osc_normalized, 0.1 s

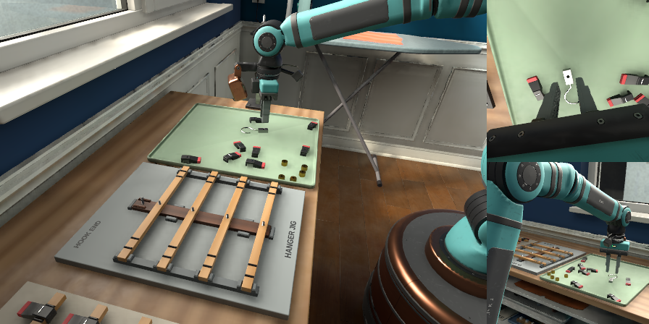R 759 -123 58, 0 0 -100, -18 98 0, 27. Base. Camera 738 764 467, 7 -83 -55, -99 -12 4

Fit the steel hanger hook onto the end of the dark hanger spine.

[-0.002, 0.002, -0.039, 0.000, 0.000, 0.000, 0.51, 0.000, 0.000, 0.000]
